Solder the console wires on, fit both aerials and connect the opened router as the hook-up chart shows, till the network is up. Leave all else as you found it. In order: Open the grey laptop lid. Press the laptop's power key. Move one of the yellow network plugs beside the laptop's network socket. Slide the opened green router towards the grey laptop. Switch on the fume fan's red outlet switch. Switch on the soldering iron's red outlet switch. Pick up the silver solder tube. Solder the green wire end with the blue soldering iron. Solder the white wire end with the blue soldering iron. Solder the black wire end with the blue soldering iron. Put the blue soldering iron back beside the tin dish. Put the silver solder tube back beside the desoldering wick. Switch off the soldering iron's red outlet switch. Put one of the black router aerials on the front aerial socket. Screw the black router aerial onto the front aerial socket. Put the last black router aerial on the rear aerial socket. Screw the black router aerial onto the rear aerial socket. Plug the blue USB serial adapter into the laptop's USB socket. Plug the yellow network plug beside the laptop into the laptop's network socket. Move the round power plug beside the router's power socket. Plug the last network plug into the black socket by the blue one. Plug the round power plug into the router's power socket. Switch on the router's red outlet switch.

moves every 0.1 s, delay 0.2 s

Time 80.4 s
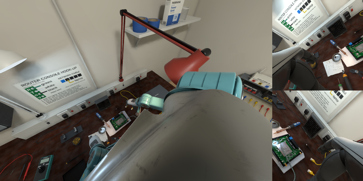C550 R495667343500600500421500562096t515488623i521606624m504606625e579601300 L452653276500600500579500438096t515512623i521394624m504394625e446613192 E448550

hold
R495501500500499500500t500506501i500494501m500494500 L494503501500502500500t500494501i500506501m500506500
R487503499500498500500t500511501i500489501m500488500 L485507502500506500500t500489501i500511501m500512500
R476505498500496500500t500511501i500488501m500488500 L474513503500511500500t500489501i500512501m500512500
R465507497500494500500t500512500i500488500m500488500 L464518504500515500500t500488500i500512500m500512500
R458509497500493500500t500512500i500489500m500488500 L456521506500517500500t500488500i500511500m500512500
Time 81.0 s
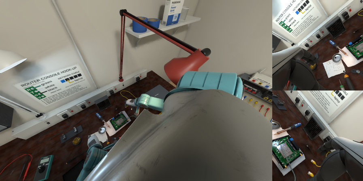C550 R489668342500600500419500559083t515498624i521595626m504596625e574604301 L446656277500600500573500432083t515502624i521405626m504404625e441612190 E448550

R455510497500493500500t500512500i500489500m500488500 L453522507500519499500t500488500i500511500m500512500
R453509497500492500500t500502500i500501500m500499500 L451523507500520499500t500497500i500501500m500501500e462480497
R452509496500492500500t501513499i500493499m500497499 L451523506501520500500t500486499i500507499m500503499e463478501
R455509496500492500500t500502500i500497500m500497500 L453522506501519500500t500499500i500502500m500503500e468479506
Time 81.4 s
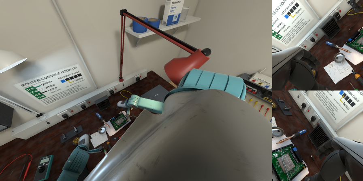C550 R471672341500600500414500550059t515510624i521584626m504584625e559609305 L428666280500600499552499415059t515490624i521417626m504416625e427606188 E448550

R460508497500493501500t500504500 L456521506501518499500t500496500i500505500
R468506498500495501500t500502500i500498500m500499500 L464517505501515499500t500499500i500502500m500501500
R477505498500496500500t501518497i500488498m500496499 L473512503500511500500t501482497i500512498m500504499
R487503499t499500500i500499500m500498500 L485506502500506500500t499500500i500501500m500502500
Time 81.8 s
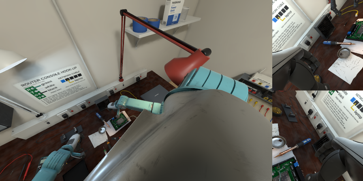C550 R454675340500600500409500542052t515514624i521581626m504581625e543611309 L410674282500600500529500404051t515486624i521420625m504419625e415597192 E448550

R495501500t499496500 L494502501t500504500i500498500
R499500500500500501500 Li500494501
hold
hold
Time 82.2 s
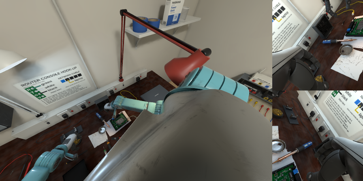C550 R450676339500600500408500540048t515516624i521579625m504580625e540610309 L406676282500600500524500403048t515484624i521422625m504421625e413595194 E448550

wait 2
R500499500
Re502505501 L500499500e498503498
Re503508501 Le496506496
Re503510501 Le496507496
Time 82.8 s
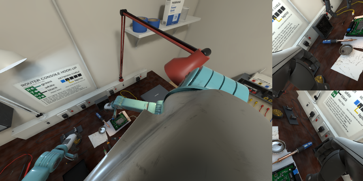C550 R450676339500600500408500540050t515514624i521579625m504580625e540611309 L406676282500600500524500403050t515486624i521421625m504421625e413595194 E448550

Re503509502 Le496507496
Re503511502 Le495508496
Re503513503 Le494509496
R500499500e504514503 Le494511495
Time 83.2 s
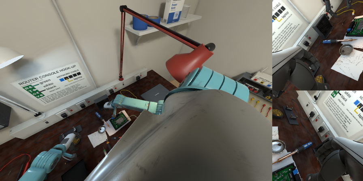C549 R446668341500600500408500540050t515514624i521579625m504580625e537608311 L401668285500600500523500403050t515486624i521421625m504421625e405591195 E448550

Re503515504 Le494512495
Re503517504 Le493512495
Re502518504 Le492513496
Re502519505 Le492514496
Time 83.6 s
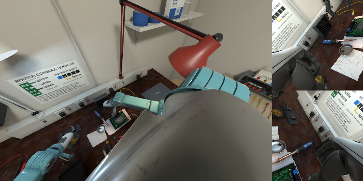C550 R450665337500600500409500542050t515514624i521579625m504580625e541611307 L404665281500600500522500402050t515486624i521421625m504421625e404593189 E448550

Re502519505 Le492514496
Re501519505 L500499500e492514496
Re500519506 Le492514497
Re500519506 Le492515497
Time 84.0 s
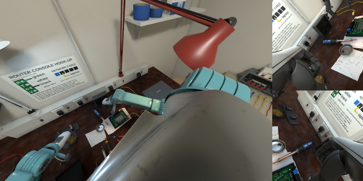C550 R444655336500600500408500540050t515514624i521579625m504580625e537609309 L399655279500600500523500403050t515486624i521421625m504421625e397589185 E448550

Re499519506 Le492515498
Re499519506 Le492514498
Re498519506 Le492514499
Re497519507 Le492514499
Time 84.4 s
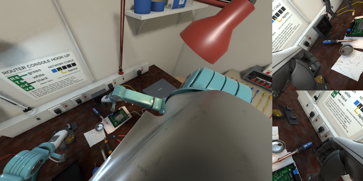C550 R454648334500600500408500539050t515514624i521579625m504580625e547610311 L410647277500600500524500403050t515486624i521421625m504421625e406588182 E448550

Re497519507 Le492515500
Re496519507 Le492515500
Re496519507 Le492515500
Re495519508 L500501500e492515501
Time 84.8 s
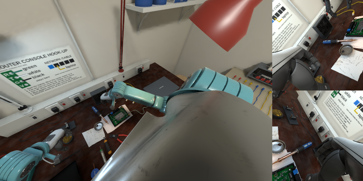C550 R452636331500600500408500540050t515514624i521579625m504580625e543606310 L407636274500600500523500403050t515486624i521421625m504421625e399582179 E448550

Re494519508 Le492515502
Re494519508 Le492514502
Re493518508 Le492514502
Re492518509 Le492514502
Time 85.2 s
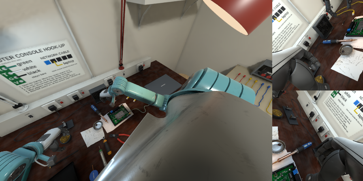C551 R458628331500600500409500541050t515514624i521579625m504580625e547606312 L412628275500600500522500402050t515486624i521421625m504421625e400581180 E448550

Re492518509 Le492514503
R500501500e491518509 Le492514504
R500501500e492516508 Le493512503
Re493512506 L500501500e494510503
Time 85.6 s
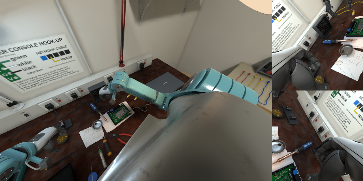C550 R455619331500600500408500539050t515514624i521579625m504580625e541605317 L411619274500600500524500403050t515486624i521421625m504421625e397577180 E448550

Re494509505 Le496507502
R500501500e495508504 Le496506502
Re496507503
hold
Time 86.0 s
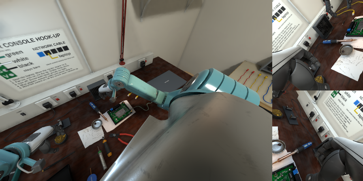C550 R458614330500600500408500540050t515514624i521579625m504580625e541604317 L413614273500600500523500403050t515486624i521421625m504421625e396576180 E448550

L500501500
hold
hold
hold
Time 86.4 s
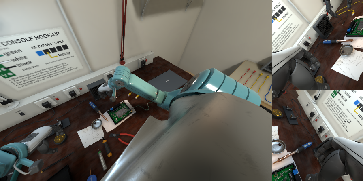C550 R460611329500600500408500540050t515514624i521579625m504580625e543602317 L415611272500600500524500403050t515486624i521421625m504421625e398574179 E448550

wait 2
B495495493
B485486478
B474477461
B465469449
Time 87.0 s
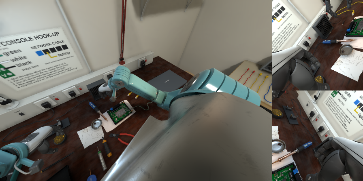C550 R463611330500600500409500541050t515514624i521579625m504580625e549602317 L417612274501600500522500402050t515486624i521421625m504421625e401574183 E448550

B461466444
B462467445
B467471453
B477479466
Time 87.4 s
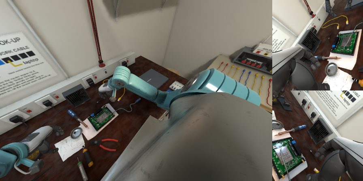C550 R470609332500600500410500544050t515514624i521579625m504580625e557600316 L422609278500600500519500402050t515486624i521421625m504421625e403572189 E448550

B489490483
B498496497
B501492502
B501481501
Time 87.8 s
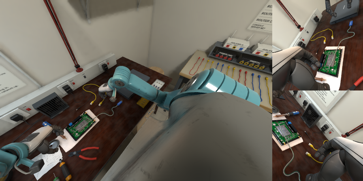C551 R459614328499600500409500541050t515514624i521579625m504580625e542605316 L414613272500600500522500403050t515486624i521421625m504421625e395576180 E448550

B500470500
B499461500
B499454500
B499448499
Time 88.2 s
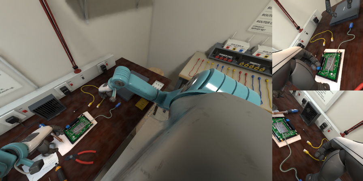C550 R462612331500600500408500540050t515514624i521579625m504580625e546603321 L417612274500600500523500403050t515486624i521421625m504421625e401574183 E448550

B498442499
B498438500
B499435500
B499433500
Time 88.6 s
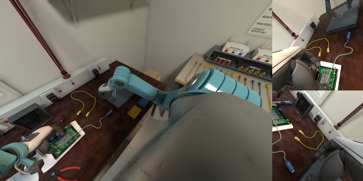C550 R462610334500600500408500540050t515514624i521579625m504580625e547601325 L417610277500600500523500403050t515486624i521421625m504421625e402573187 E448550

B499433500
B499435500
B499437500
B499440500
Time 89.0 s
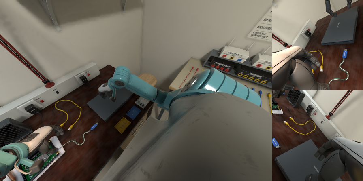C550 R465614332500600500408500538050t515514624i521579625m504580625e550605325 L421614275500600500525500403050t515486624i521421625m504421625e407576185 E448550

B499445500
B499452500
B500459500
B500466500
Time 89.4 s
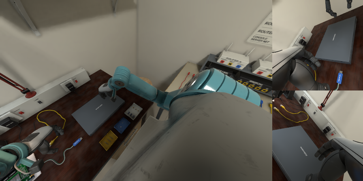C550 R464610333500600500408500540050t515514624i521579625m504580625e548601323 L419610277500600500523500403050t515486624i521421625m504421625e403572186 E448550

B500475500
B499484500
hold
hold
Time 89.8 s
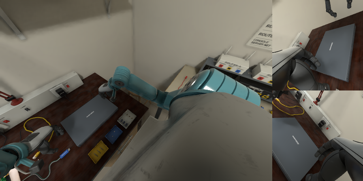C550 R458613330500600500408500540050t515514624i521579625m504580625e541604318 L413612273500600500523500403050t515486624i521421625m504421625e396575181 E448550

hold
hold
hold
hold
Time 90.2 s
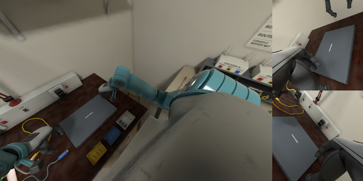C550 R457613328500600500408500540050t515514624i521579625m504580625e540604317 L412613272500600500523500403050t515486624i521421625m504421625e395575179 E448550

hold
E506500
E527498
E558497
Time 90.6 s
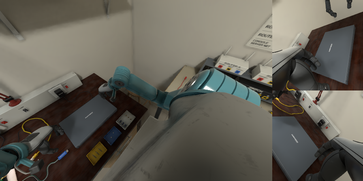C550 R457613328500600500408500540050t515514624i521579625m504580625e540604317 L412613272500600500523500403050t515486624i521421625m504421625e395575179 E449550

E591495
E618493
E632492
E631492
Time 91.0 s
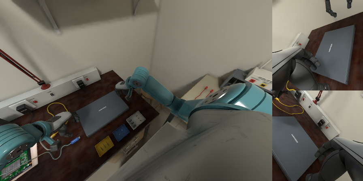C549 R480611333500600500419500558050t515514624i521579625m504580625e558602304 L424611287500600500502500400050t515486624i521421625m504421625e388573200 E468549

E616494
E589495
E554497
hold
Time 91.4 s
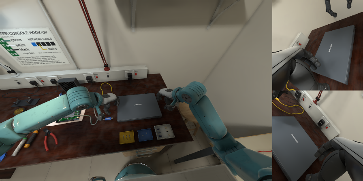C548 R537614332500600500462500592050t515514624i521579625m504580625e588606266 L465614322500600500449500414050t515486624i521421625m504421625e388577268 E498547

hold
hold
hold
hold
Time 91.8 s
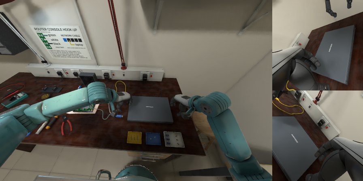C547 R556614320500600500480500598050t515514624i521579625m504580625e594605245 L484614324500600500434500425050t515486624i521421625m504421625e398576285 E503547

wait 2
Le504512495
Le509524489
Le513529486
Le516529485
Le518529485
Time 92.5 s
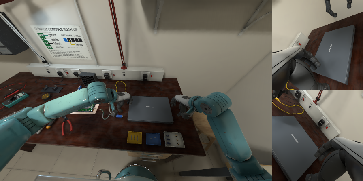C547 R556613319500600500480500598050t515514624i521579625m504580625e594605245 L484613324500600500434500425050t515486624i521421625m504421625e402584281 E503547

Le521528485
Le518522487
hold
hold
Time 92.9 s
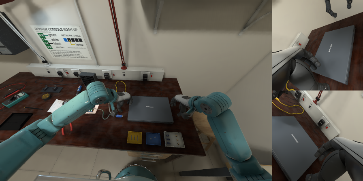C547 R556614319500600500480500598050t515514624i521579625m504580625e594605245 L484614324500600499434500425050t515486624i521421625m504421625e409595275 E503547

R500501500500499500500 L500501500501501500500
R501505500502494502500 L501507500503505496500
R502509500505488504500 L502515500506510491500
R503513499508483505500 L501521500509514488500
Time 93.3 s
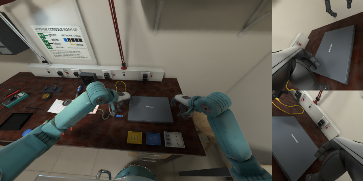C547 R556614320500600500479499598050t515514624i521579625m504580625e595605244 L484614324501600501433501426050t515486624i521421625m504421625e408596273 E503547

R504515499509481506500 L501525500510516486500
R504517499510480507500 L502527500511517485500
R504517500510479508500 L502526500511517485500
R504517500510479507500 L501522501509514487500
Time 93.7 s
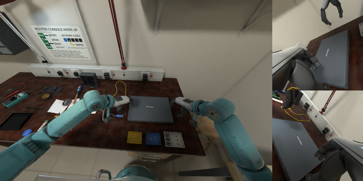C547 R557619320491599510456487589050t515514624i521579625m504579625e602603233 L486623324520597511421522443050t515486624i521421625m504421625e400597263 E503547

R505516500509479507500e511492492 L500516502507510490500
R505516500509479507500 L500509501504505495500
R505516501510480507500
R504513501509483506500
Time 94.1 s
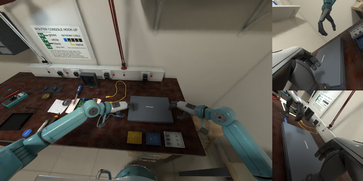C547 R558626320476595519434470568050t515514624i521579625m504579625e607599229 L487631325538591517417542462050t515486624i521421625m504421625e396595261 E503547

R502510500506487504500
R501505500503493502500
hold
R500500500
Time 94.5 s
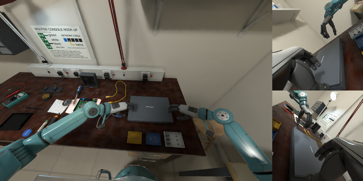C547 R560631320464591522423458549050t515514624i521579625m504579625e606600231 L487632325538591517417542462050t515486624i521421625m504421625e396595261 E503547

hold
hold
R498507500 L502507501
R496514500500499500500 L503514501501500500500
R494516500 L505516500
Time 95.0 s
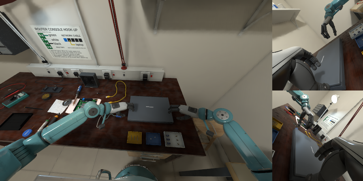C547 R559632320464591522423458548050t515514624i521579625m504579625e606600231 L487632325538591517417542462050t515486624i521421625m504421625e396596261 E503547

R492513501 L507513500
R491508501 L509508499
R491503501 L509503499
R491500500 L509500499
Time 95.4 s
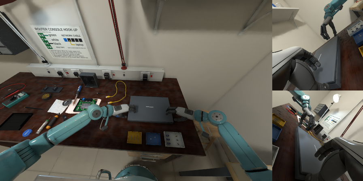C547 R556638321464591522423458547050t515514624i521579625m504579625e603602231 L490638325538591518417542463050t515486624i521421625m504421625e399598260 E503547

R490500500 L509500499
R492501500500500500500t503504501 L507500499t502496501
R495501500t505508501 L505500500t503493501
R497499500t506510501 L503498500t504491501
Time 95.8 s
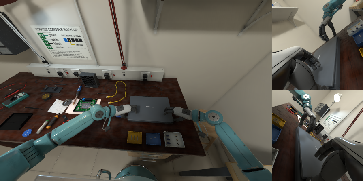C547 R554638321465591522422458547057t511507624i521579625m504579625e602603232 L492638325537591518417542463057t512492624i521421625m504421625e401599261 E503547

R497496500t507512501 L503496500t505489500
R497494500t508513500 L503494500500500498500t506487500
R497492500t508515500 L502491500t506486500
R497489501t509517500 L502487500t506485500
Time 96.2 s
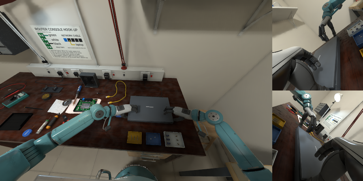C547 R554637321465591522422459547058t512507624i521579625m504579625e603602232 L492637325537591518417541463057t512493624i521421625m504421625e401599261 E503547

R497485501t509518499 L503485501t506483499
R497482502t509519499 L503481502t507483499
R497479503t509520498 L503478503t507481499
R497478504t509521498 L503477504t507481498
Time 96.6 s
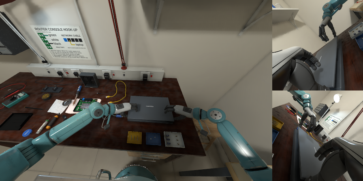C547 R554631321465591522422459547056t513508625i521579625m504579625e604601233 L492632325538591518417542463056t513492625i521421625m504421625e400598262 E503547

R496478504t508522498 L503477505t507480498
R495479505t508522497 L504478505t507479498
R495482504t508523497 L505481504
R495488503t508524497 L505487503t506479497
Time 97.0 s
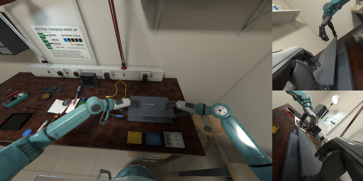C547 R555623323465591522422459547055t514509624i521579625m504579625e607599235 L492623327537591518417541463054t515490625i521421625m504421625e399596265 E503547

R497494501 L503493501t507478497
R505499499t509524497 L494498500t507477497
R514500497t509524496 L485499500
R517502497 L482501499t505482497
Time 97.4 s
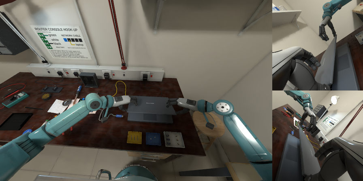C547 R556621324465591522422459547048t516516624i521579625m504579625e608598236 L490621328538591518417542463049t516484624i521421625m504421625e398594266 E503547

R516503497t504512497 L483503499t502490498
R509507496t500502500 L490507498t498505501
R501508497t494486503 L499508497t495515503
R490506498t493482503 L509506497t495517502
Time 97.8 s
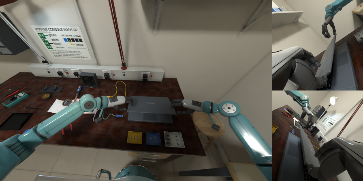C547 R562622323464591522422458547030t522534621i521579625m504579625e609597234 L484622328539590518418543463033t520468622i521421625m504421625e393592263 E503547

R483503500t494484502 L517503498
R480501501t497491501 L521501499t498506500
R480500501 L520500499
R487500501 L513499499
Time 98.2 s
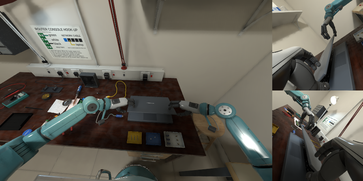C547 R556624323464591522423458547048t516516624i521579625m504579625e607599234 L490624327539590518418543463049t516485624i521421625m504421625e398595264 E503547

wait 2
R499499500
Rt501504500 Lt501497500
R497499500 L503499500t502496500
R492498501t501505500 L507498500
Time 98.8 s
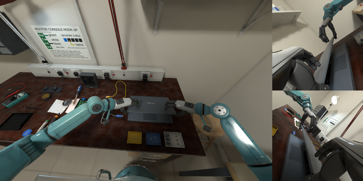C547 R553624323464591522422458547053t514511624i521579625m504579625e606599235 L493624327539590518418543463053t514488624i521421625m504421625e400596264 E503547

R491493504t501506500 L509494502t502495500
R494486508t502509500 L507486506t503492501
R496480510t504513500 L505480510t503489501
R497478512t504515500 L504478511t504487501
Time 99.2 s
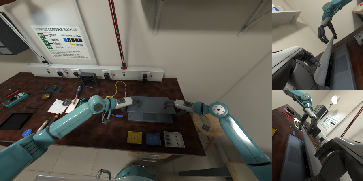C547 R551621324465591522422458547059t513506624i521579625m504579625e606599237 L495621328538591518417542463058t513493624i521421625m504421625e402596266 E503547

R497477513t504517500 L504477512t504485500
R497477514500501501500t505518500 L504477513t505483500
R497477514t505520499 L505477514500499499500t505482500
R497478515500502501500t505521499 L505477514500498499500t505482499
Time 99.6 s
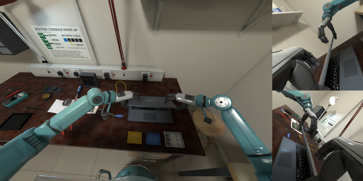C547 R552612329465591522422458547058t513507624i521579625m504579625e607597243 L495613333538591518417542463057t513492624i521421625m504421625e403594272 E503547

R496479516500503500500t506521499 L505478515500497499500t506481499
R496479517500503500500t506520499 L505479516500497499500t506481499
R498481518500504500500t505515499 L503481517500497500500t505487499
R502482519500504500500t501506499 L501482519500496500500t501495499
